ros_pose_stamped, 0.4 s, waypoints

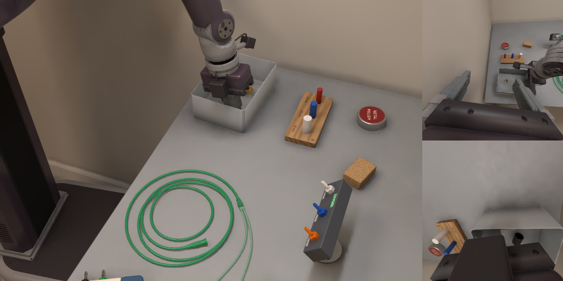R 507 -5 33, 19 -4 -98, -95 23 -20, 0. L 418 178 275, 78 -2 -63, -21 -95 -22, 94. Camera 693 -868 843, -19 68 -71, 97 23 -4
right_pose: {position: {x: 0.5075, y: -0.0050, z: 0.0332}, orientation: {x: -0.618, y: 0.780, z: -0.077, w: 0.063}}
right_gripper: {position: 0.0000}
left_pose: {position: {x: 0.4179, y: 0.1785, z: 0.2751}, orientation: {x: -0.890, y: 0.145, z: -0.428, w: 0.056}}
left_gripper: {position: 0.0940}

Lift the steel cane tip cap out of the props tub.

right_pose: {position: {x: 0.4920, y: -0.0004, z: 0.0292}, orientation: {x: -0.614, y: 0.783, z: -0.076, w: 0.062}}
left_pose: {position: {x: 0.4177, y: 0.1780, z: 0.2754}, orientation: {x: -0.890, y: 0.145, z: -0.428, w: 0.056}}
